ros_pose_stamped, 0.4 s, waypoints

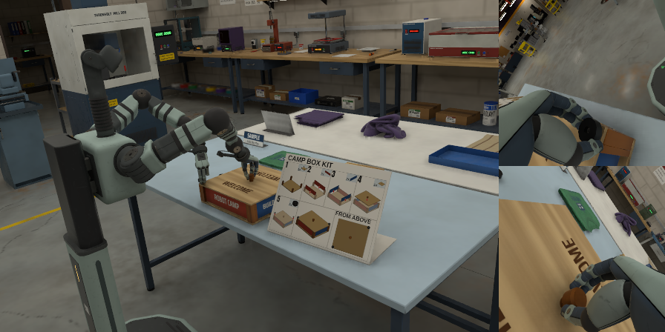R 576 -145 919, 2 2 -100, 96 26 2, 20, tips 13 22 104, 21 52 105, 6 55 105, -8 36 47. L 427 8 908, 0 0 -100, 41 91 0, 19, tips 13 -21 104, 20 -54 105, 5 -51 104, -8 -37 46. Base. Camera -476 -1592 1613, 55 76 -34, 78 -61 -10
right_pose: {position: {x: 0.5759, y: -0.1447, z: 0.9186}, orientation: {x: 0.606, y: 0.795, z: 0.014, w: 0.001}}
right_gripper: {position: 0.0196}
right_thumb: {thumb_x: 0.0131, thumb_y: 0.0216, thumb_z: 0.1039}
right_index: {index_x: 0.0207, index_y: 0.0521, index_z: 0.1049}
right_middle: {middle_x: 0.0056, middle_y: 0.0554, middle_z: 0.1047}
right_ring: {ring_x: -0.0083, ring_y: 0.0361, ring_z: 0.0469}
left_pose: {position: {x: 0.4273, y: 0.0083, z: 0.9079}, orientation: {x: -0.212, y: -0.977, z: 0.000, w: 0.002}}
left_gripper: {position: 0.0190}
left_thumb: {thumb_x: 0.0128, thumb_y: -0.0207, thumb_z: 0.1038}
left_index: {index_x: 0.0199, index_y: -0.0541, index_z: 0.1050}
left_middle: {middle_x: 0.0051, middle_y: -0.0506, middle_z: 0.1044}
left_ring: {ring_x: -0.0082, ring_y: -0.0369, ring_z: 0.0465}
base: {forward: 0.0000, left: 0.0000, turn_left: 0.000}

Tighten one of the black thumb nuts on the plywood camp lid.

right_pose: {position: {x: 0.5758, y: -0.1447, z: 0.9182}, orientation: {x: 0.606, y: 0.795, z: 0.015, w: 0.001}}
right_gripper: {position: 0.0048}
right_thumb: {thumb_x: 0.0154, thumb_y: 0.0447, thumb_z: 0.0958}
right_index: {index_x: 0.0180, index_y: 0.0396, index_z: 0.1001}
right_middle: {middle_x: 0.0049, middle_y: 0.0429, middle_z: 0.0992}
right_ring: {ring_x: -0.0083, ring_y: 0.0359, ring_z: 0.0471}
left_pose: {position: {x: 0.4272, y: 0.0089, z: 0.9063}, orientation: {x: -0.274, y: -0.962, z: 0.000, w: 0.003}}
left_gripper: {position: 0.0043}
left_thumb: {thumb_x: 0.0138, thumb_y: -0.0417, thumb_z: 0.0968}
left_index: {index_x: 0.0179, index_y: -0.0401, index_z: 0.1000}
left_middle: {middle_x: 0.0051, middle_y: -0.0416, middle_z: 0.1004}
left_ring: {ring_x: -0.0082, ring_y: -0.0369, ring_z: 0.0464}
base: {forward: 0.0002, left: 0.0000, turn_left: 0.000}
